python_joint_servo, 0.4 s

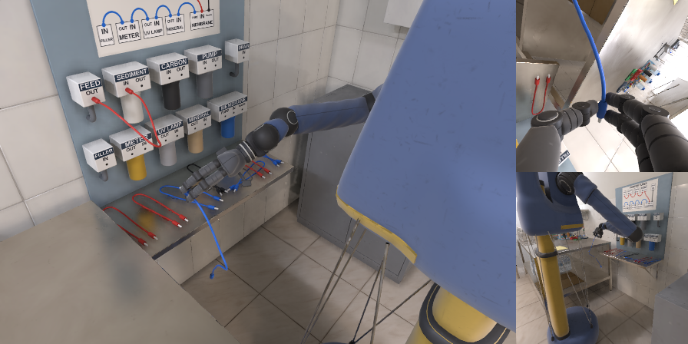R joints 42 27 -78 120 -24 -32 18, 539 275 1034, 23 85 -47, -50 52 70, 7, tips 0 -16 176, 15 13 178, -15 14 178. Torso joints 896. Base. Camera -124 678 1644, 58 -58 -57, -69 -73 4
arm.servo_j([0.739, 0.472, -1.359, 2.098, -0.418, -0.550, 0.314])
arm.gripper.move(0.007)
arm.move_thumb(0.000, -0.016, 0.176)
arm.move_index(0.015, 0.013, 0.178)
arm.move_middle(-0.015, 0.014, 0.178)
torso.move(0.896)
base.move(0.000, 0.000, 0.000)

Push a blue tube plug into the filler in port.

arm.servo_j([0.771, 0.379, -1.327, 1.876, -0.468, -0.435, 0.436])
arm.gripper.move(0.000)
arm.move_thumb(0.000, -0.001, 0.170)
arm.move_index(0.015, 0.002, 0.173)
arm.move_middle(-0.015, 0.001, 0.173)
